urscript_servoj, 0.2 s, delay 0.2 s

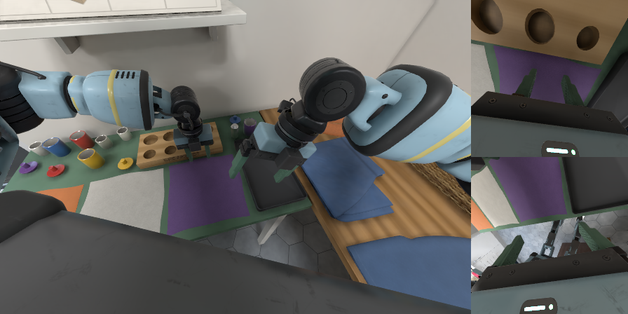R joints 110 24 -74 113 101 -84 68, 378 6 187, -18 35 -92, 32 -86 -39, 110. L joints 124 42 -112 104 -88 73 -94, 495 213 54, -1 0 -100, 43 -90 0, 50. Torso joints 415. Base. Head 12 52. Camera 183 16 494, 60 13 -79, 21 -98 0
servoj([1.9116, 0.4245, -1.2902, 1.9732, 1.7691, -1.4728, 1.1862]) # right
rq_move(0) # right
servoj([2.1594, 0.7345, -1.9508, 1.8142, -1.5310, 1.2691, -1.6474]) # left
rq_move(139) # left
set_torso([0.415])
set_base([0.000, 0.000, 0.0000])
set_head([0.2100, 0.9090])

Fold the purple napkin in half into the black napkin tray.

servoj([2.0974, 0.2657, -1.4589, 1.9668, 1.7769, -1.4821, 1.2910]) # right
set_base([0.000, 0.000, 0.0001])
set_head([0.2076, 0.9086])
